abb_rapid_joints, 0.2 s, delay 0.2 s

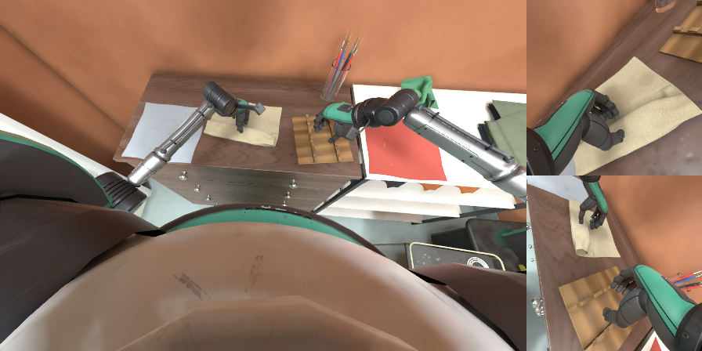R joints 38 56 -58 112 57 -49 4, 441 -136 241, 0 0 -100, 70 71 1, 40, tips 15 19 124, 21 75 125, 4 74 125, -13 75 122, -27 77 109. L joints 17 27 -31 101 16 -72 29, 479 150 182, -11 1 -99, -99 8 11, 30, tips 15 -24 124, 21 -69 125, 4 -69 125, -13 -70 122, -27 -71 109. Torso joints 355. Base. Head 9 66. Camera 72 9 719, 38 6 -92, 15 -99 0
T_ROB_R: MoveAbsJ [38.3,55.8,-57.7,111.6,56.7,-49.2,4.0], vmax, fine, tool0;
T_ROB_R: g_MoveTo 40.2;
T_ROB_R: Set_thumb [15.0,19.3,124.0];
T_ROB_R: Set_index [20.9,74.6,125.0];
T_ROB_R: Set_middle [3.8,74.2,125.1];
T_ROB_R: Set_ring [-12.6,74.7,121.9];
T_ROB_R: Set_little [-27.4,76.7,109.4];
T_ROB_L: MoveAbsJ [17.2,26.8,-31.3,100.6,16.3,-72.0,29.5], vmax, fine, tool0;
T_ROB_L: g_MoveTo 29.8;
T_ROB_L: Set_thumb [15.0,-24.4,123.9];
T_ROB_L: Set_index [20.9,-69.4,124.9];
T_ROB_L: Set_middle [4.4,-69.1,125.1];
T_ROB_L: Set_ring [-12.7,-70.0,121.8];
T_ROB_L: Set_little [-27.3,-71.5,109.1];
Set_torso [354.9];
Set_base [0.0,0.0,0.0];
Set_head [8.6,65.8];

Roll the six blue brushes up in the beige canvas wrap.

T_ROB_R: g_MoveTo 40.3;
T_ROB_R: Set_thumb [15.1,19.1,124.0];
T_ROB_R: Set_index [20.9,74.7,124.9];
T_ROB_R: Set_middle [3.9,74.2,125.0];
T_ROB_R: Set_ring [-12.6,74.7,121.8];
T_ROB_R: Set_little [-27.4,76.9,109.4];
T_ROB_L: MoveAbsJ [14.6,27.6,-31.1,102.5,12.3,-66.3,31.2], vmax, fine, tool0;
T_ROB_L: g_MoveTo 29.6;
T_ROB_L: Set_thumb [15.0,-24.6,123.9];
T_ROB_L: Set_index [20.9,-69.4,124.8];
T_ROB_L: Set_ring [-12.7,-70.0,121.7];
T_ROB_L: Set_little [-27.0,-71.3,109.1];
Set_head [8.5,65.7];
